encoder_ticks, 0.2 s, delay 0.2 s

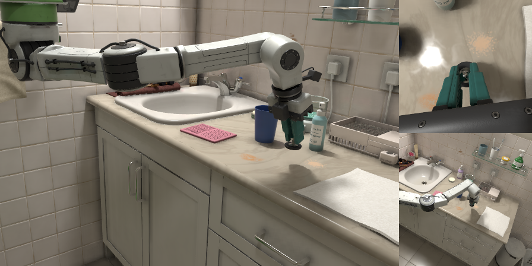R joints 79 92 -80 58 97 -79 154, 787 -566 907, 39 3 -92, 7 -100 0, 16. Torso joints 250. Camera 41 -1123 1204, 59 74 -31, 79 -61 4
2951,3100,1134,2705,3148,1151,3804,16,250

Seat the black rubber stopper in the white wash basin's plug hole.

2971,3109,1143,2757,3151,1142,3833,0,250
